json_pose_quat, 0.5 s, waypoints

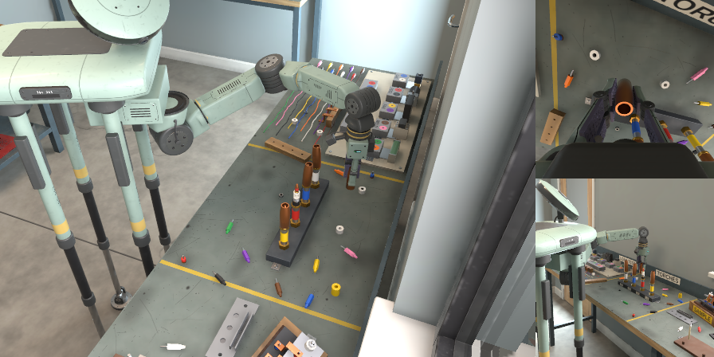R 754 -182 969, 0 0 -100, -15 -99 0, 25. Base. Camera 444 -1230 1854, 5 76 -64, 100 -6 0
{"arm": {"position": [0.754, -0.182, 0.969], "rotation": [0.000, 0.997, -0.077, 0.001], "gripper": 0.025}, "base": [0.000, 0.000, 0.000]}

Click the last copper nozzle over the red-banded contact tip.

{"arm": {"position": [0.663, -0.230, 1.064], "rotation": [0.000, 0.997, -0.078, 0.001], "gripper": 0.015}}
